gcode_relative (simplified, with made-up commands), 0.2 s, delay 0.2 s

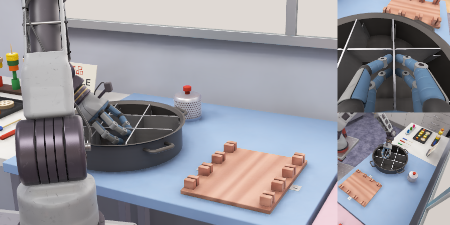R 769 34 62, 3 -73 -69, -100 -7 3, 2, tips 19 -9 146, 18 10 147, -18 9 146, -18 -9 146. Base. Camera -631 -463 656, 91 24 -34, 24 -97 -3

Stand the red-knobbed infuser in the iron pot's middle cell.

G91 G1 X-0.1 Y-0.1 Z1.7 A0.0 B0.0 C0.0 S11.0
M100 (thumb) 0.0 -1.4 -0.2
M100 (middle) 0.0 0.7 1.0
M100 (ring) 0.0 -0.7 1.0
